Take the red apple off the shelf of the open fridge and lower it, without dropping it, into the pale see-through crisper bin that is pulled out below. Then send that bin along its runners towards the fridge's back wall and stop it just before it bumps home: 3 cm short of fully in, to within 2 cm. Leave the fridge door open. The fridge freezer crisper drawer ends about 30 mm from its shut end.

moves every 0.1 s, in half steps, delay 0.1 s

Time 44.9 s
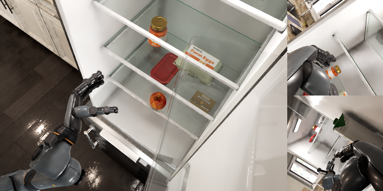C562 R467636203442485580581499558096t517487622i529606624m506607625r482607621e437720124 L480646329590493542542496409096t517513622i529394624m506393625r482393621e398722277

hold
L503504501499500503500
L507510501499498507500
L518522504498496514500
L528534506498496521500
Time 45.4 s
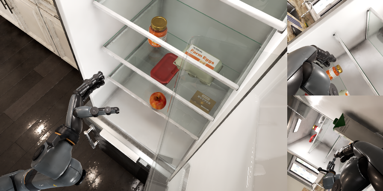C562 R467636203442485580581499558096t517487622i529606624m506607625r482607621e437720124 L482649329590498544544497410096t517513622i529394624m506393625r482393621e399722278

L536546509497496529500
L539554511495496534500e516492519
L539558511496498536500e515490521
L538560512494500537500e515492517
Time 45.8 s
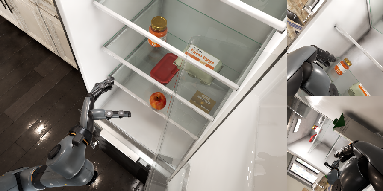C562 R467636203442485580581499558096t517487622i529606624m506607625r482607621e437720124 L490661332586521546546505411096t517513622i529394623m506393625r482393621e402720281

L535562511494502537500e515492512
L534560509494504537500e514492513
L532562510493508535500e509492513
L531562511493510535500e506494512
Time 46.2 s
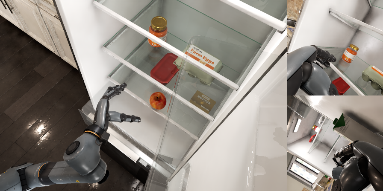C562 R467636203442485580581499558096t517487622i529606624m506607625r482607621e437720124 L497676334579545542541513409096t517513622i529394623m506393625r482393621e405719284

L528564510495512534500e503494514
L528566510495516534500e500494513
L528566510494518532500e496492513
L526566511496518531500e495490516
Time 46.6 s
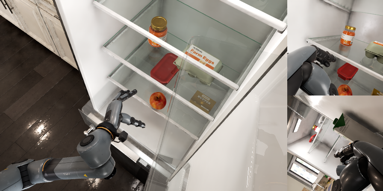C562 R467636203442485580581499558096t517487622i529606624m506607625r482607621e437720124 L503691336569566531526517405096t517513622i529394623m506393625r482393621e405717287

L525568514498520530500
L526568516499524528500
L530566518500524527500
L532566524502524526500
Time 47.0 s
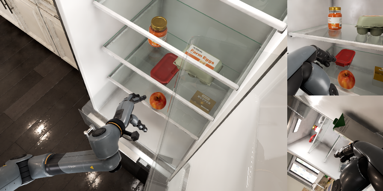C562 R467636203442485580581499558096t517487622i529606624m506607625r482607621e437720124 L509706339557580520506520402096t517513622i529394623m506393625r482393621e404715290

L534564527501524524500e505482527
L535558529502524521500
L529544526504518516500
L520528517503512510500
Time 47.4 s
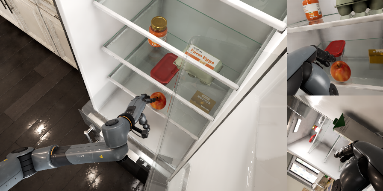C562 R467636203442485580581499558096t517487622i529606624m506607625r482607621e437720124 L515719345546588512487521403096t517513622i529394623m506393625r482393621e406711295

L509514509503506505500
hold
hold
hold
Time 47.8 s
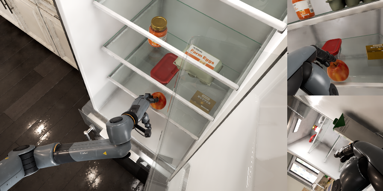C562 R467636203442485580581499558096t517487622i529606624m506607625r482607621e437720124 L516721346544589512483521404096t517513622i529394623m506393625r482393621e407711296

L501500502
L506504512
L512508528
L520516548498500501500
L524522564499500503500
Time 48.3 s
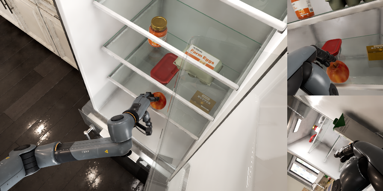C562 R467636203442485580581499558096t517487622i529606624m506607625r482607621e437720124 L518722350544589512483521404096t517513622i529394623m506393625r482393621e410709297

L526526568499500503500
L525528561499500503500t500499500i500501500r500501500
L521528550499500503500m500501500
L516528539502500504500t500498501i500501501m500502500r500502500
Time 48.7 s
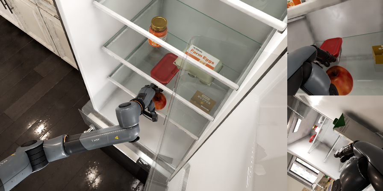C562 R467636203442485580581499558096t517487622i529606624m506607625r482607621e437720124 L523728364541590511483519403096t517512622i529395624m506393625r482394621e418705300

L512532528501500502500r500502500e519486506
L509532518i500502501m500502500
L504524512501500502500r500501500
L502516508
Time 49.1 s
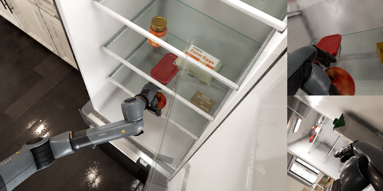C562 R467636203442485580581499558096t517487622i529606624m506607625r482607621e437720124 L526735370540591511482519403096t517511623i529397625m506395625r482396621e421703300

L502508504500500500500
hold
hold
Lt500494501i500502500m500503500r500503500
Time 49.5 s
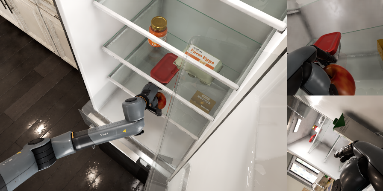C562 R467636203442485580581499558096t517487622i529606624m506607625r482607621e437720124 L526737371539591511482519403096t517510623i529397625m506396625r482396621e422703300

Lt500488501i499508500m500509500r501508500
Lt500494501i499512500m500512500r501512500
Lt500501500i499511500m500512500r501512500
Li499511500m500512500r501512500
Lt500501500i500505500m500508500r501507500
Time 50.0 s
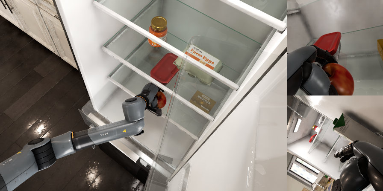C562 R467636203442485580581499558096t517487622i529606624m506607625r482607621e437720124 L526737371539591511482519403078t517505624i527410625m506409625r483409621e422703300

Lt500492501i500501500m500499500
Lt500498500i500501500m500502500r500502500
Lt500494500i500504500m500505500r500504500
Lt500503500m500505500
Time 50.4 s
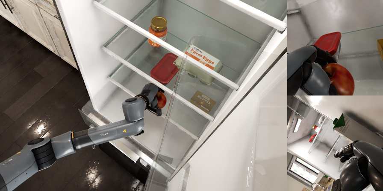C562 R467636203442485580581499558096t517487622i529606624m506607625r482607621e437720124 L526737371539591511482519403071t517502624i527414625m506414625r484415621e422703300

Lt500501500i500500499m500501500r500503500
Lt500492501i500504500m500500499r500503500
Lt500482501i499508500m500503499
Lt500478500i499511499m500505499
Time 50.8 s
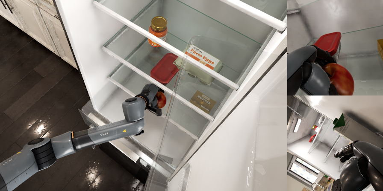C562 R467636203442485580581499558096t517487622i529606624m506607625r482607621e437720124 L526737371539591511482519403067t517500624i527416625m506417624r484419621e422703300

L499496498t501481500i499512499
L498488496t502482500i499514499m500506500r500502500
L495480494m500507499
L494474492
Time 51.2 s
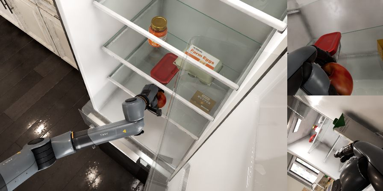C562 R467636203442485580581499558096t517487622i529606624m506607625r482607621e437720124 L526736370539591511482519403063t516497624i527416625m506418624r485421621e421703300

L494474492t502482500m500506499
L495484496
hold
L500498500
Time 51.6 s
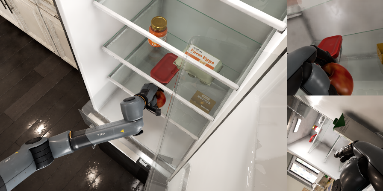C562 R467636203442485580581499558096t517487622i529606624m506607625r482607621e437720124 L525732369539591511482519403063t516497624i527417625m506418624r485422621e420703301

hold
hold
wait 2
L498496501
hold
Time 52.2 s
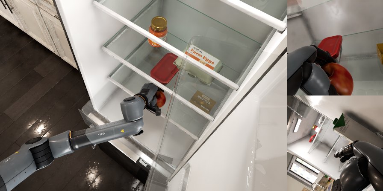C562 R467636203442485580581499558096t517487622i529606624m506607625r482607621e437720124 L525732369539591511482519403063t516497624i527417625m506418624r485422621e420703301

hold
hold
L489498488500504500500
L478498475498510501500
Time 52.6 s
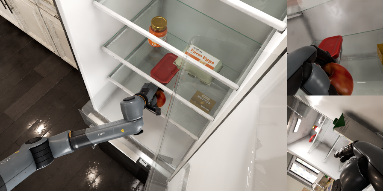C562 R468636203442485580581499558096t517487622i529606624m506607625r482607621e437720124 L524731368539591510481519404063t516497624i527417625m506418624r485422621e419703301

L457498457496518502500
L441498443495526503500
L436504436495532503500t503481500
L438514437495534503500e407502507
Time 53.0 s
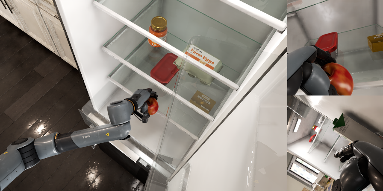C562 R467636203442485580581499558096t517487622i529606624m506607625r482607621e437720124 L513732357539592501464516408063t517497624i527417625m506418624r485422621e402707301

L450532447493536504500
L461546459493536504500
L473560473493538504500
L483572484492538506500
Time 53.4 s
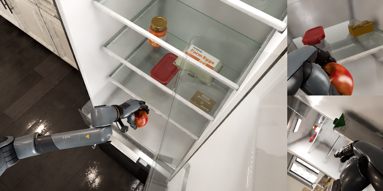C562 R467636203442485580581499558096t517487622i529606624m506607625r482607621e437720124 L504742347535593486440511420063t518497624i527417625m506418624r485422621e388705303

L491578496493536504500
L496582502493534504500
L501582506495526503500
L505578509498516501500
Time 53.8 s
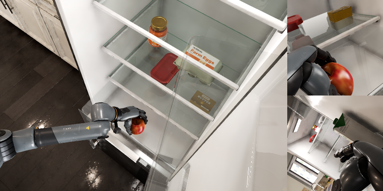C562 R467636203442485580581499558096t517487622i529606624m506607625r482607621e437720124 L503759346527593474423505437063t518497624i527417625m506418624r485422621e390701307

L510570515500508500500
L516560523500502500500
L522550529
L524546533
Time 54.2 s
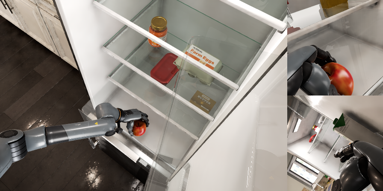C562 R467636203442485580581499558096t517487622i529606624m506607625r482607621e437720124 L506773350526592472420505440063t518497624i527417625m506418624r485422621e400702306

L526542534t501482500
L524538533
L517528525
L510518515
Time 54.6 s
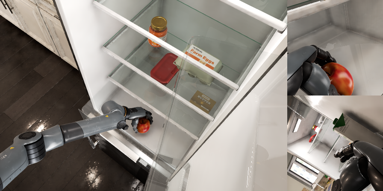C562 R468636203442485580581499558096t517487622i529606624m506607625r482607621e437720124 L511782357526592472420505440063t517497624i527417625m506418624r485422621e416701304

L504506507
hold
hold
hold
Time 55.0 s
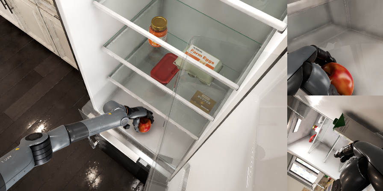C562 R467636203442485580581499558096t517487622i529606624m506607625r482607621e437720124 L511783358526593473421505439063t517497624i527417625m506418624r485422621e419700304

hold
L500504500
L500508500
L500510500
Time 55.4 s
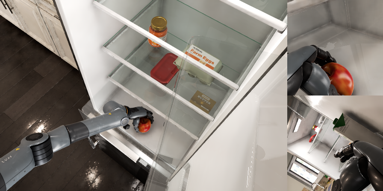C562 R467636203442485580581499558096t517487622i529606624m506607625r482607621e437720124 L511784358526593473421505439063t517497624i527417625m506418624r485422621e420700303

L500508500
L500510500
L500498500
Lt500481500
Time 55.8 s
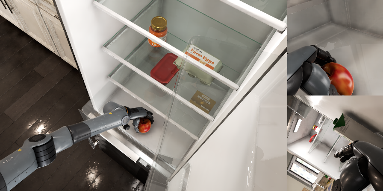C562 R467636202442485580581499558096t517487622i529606624m506607625r482607621e437720124 L511784358527593473421505439063t517497624i527417625m506419624r485422621e422700303

hold
hold
hold
hold
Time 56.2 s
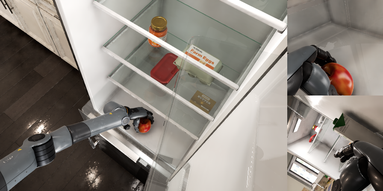C562 R467636203442485580581499558096t517487622i529606624m506607625r482607621e437720124 L512784358526593473421505439063t516497624i527417625m506418624r485422621e422700303

Lt502484500i499511499m500504499
Lt501493501i500505500m500502500
Lt500501500i500499500m500499500
Lt500501500i500499500r500499500
Lt500501500i500498500m500498500r500497500
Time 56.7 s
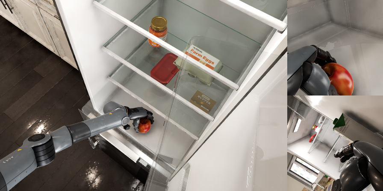C562 R467636203442485580581499558096t517487622i529606624m506607625r482607621e437720124 L512784358526593473421505439067t516500624i527415625m506417624r485422621e422700303

Lt500501500i500498500m500498500r500496500
Lt500504500i500495500m500495500r499494500
Lt501511498i501487500m500484500r499485500
Lt501511498i501489500m500484500r499484500
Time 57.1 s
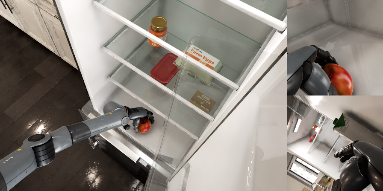C562 R467636203442485580581499558096t517487622i529606624m506607625r482607621e437720124 L512784358526593473421505439078t516505624i528409625m506411625r484414621e422700303

Lt501508498i501492500r499487500
Li500496500r499492500
Lt500499501
Li500498500m500499500r500497500
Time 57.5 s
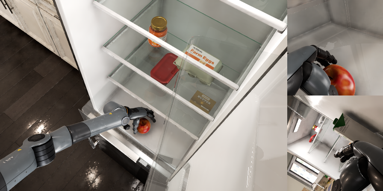C562 R467636203442485580581499558096t517487622i529606624m506607625r482607621e437720124 L512784358526593473421505439096t517512622i528400625m506399624r483400621e422700303

L496496497t500501500i501494498m500494500r499493500
L495488494
L490476489
L486466482
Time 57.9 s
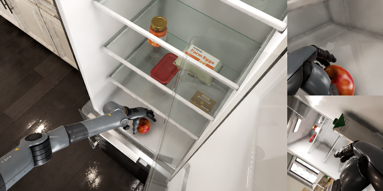C562 R467636203442485580581499558096t517487622i529606624m506607625r482607621e437720124 L511782357526593473421505439096t517513622i529394623m506394625r482393621e416701304

L478458471
L474450462
L471440461
L475434464
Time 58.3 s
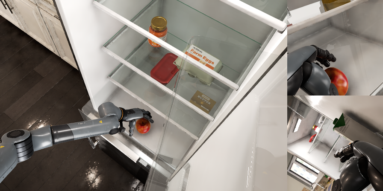C562 R467636203442485580581499558096t517487622i529606624m506607625r482607621e437720124 L505771350526593473421505439096t517513622i529394623m506393624r482393621e398701307

L481422472502502499500
L487410480506504499500
L487402484515508499500
L485404480524512499500
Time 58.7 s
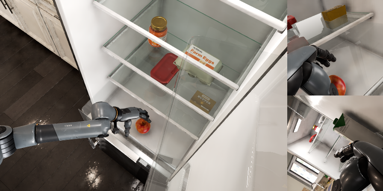C562 R467636203442485580581499558096t517487622i529606624m506607625r482607621e437720124 L502753345526594479419509442096t517513622i529394623m506393624r482393621e386697309

L473428465527514500500
L458458445527514500500
L446486429524514499500
L437504418524512499500
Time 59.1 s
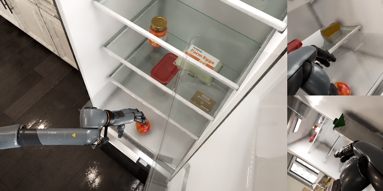C562 R467636203442485580581499558096t517487622i529606624m506607625r482607621e437720124 L494742334525597495414520453096t517513622i529394623m506393624r482393621e373695306

L433512413524512499500
L431516410524512499500
L432516411524512499500
L433516413525512501500
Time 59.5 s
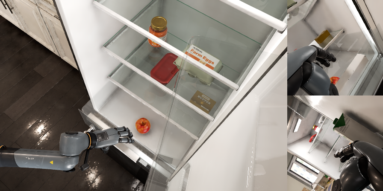C562 R467636203442485580581499558096t517487622i529606624m506607625r482607621e437720124 L479744316527596511411529465096t517513622i529394623m506393624r482393621e356700291

L441526425521510501500
L453540439516508501500
L472558463509506500500
L489572483504504500500e499520458
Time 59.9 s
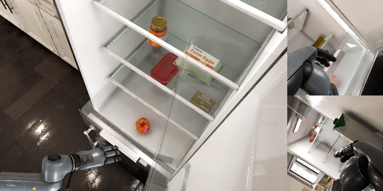C562 R467636202442485580581499558096t517487622i529606624m506607625r482607621e437720124 L469752303528594522409533474096t517513622i529394623m506393624r482393621e347703274

L498562496e508518476
L500544500
L500522500
hold
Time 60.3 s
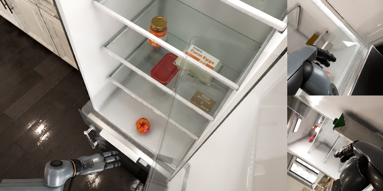C562 R467636203442485580581499558096t517487622i529606624m506607625r482607621e437720124 L469762302528593522409533475096t517513622i529394623m506393624r482393621e349706269

hold
hold
hold
hold
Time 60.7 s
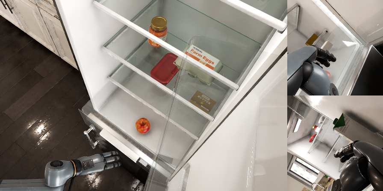C562 R467636203442485580581499558096t517487622i529606624m506607625r482607621e437720124 L469761302528593522409533475096t517513622i529394623m506393624r482393621e349706270

L500502500
hold
hold
L503500505
L508500512
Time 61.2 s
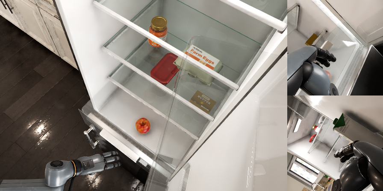C562 R467636203442485580581499558096t517487622i529606624m506607625r482607621e437720124 L469762302528593522409533475096t517513622i529394623m506393624r482393621e349707270

L515500520
L520500526
L527500535
L534500548r500497498
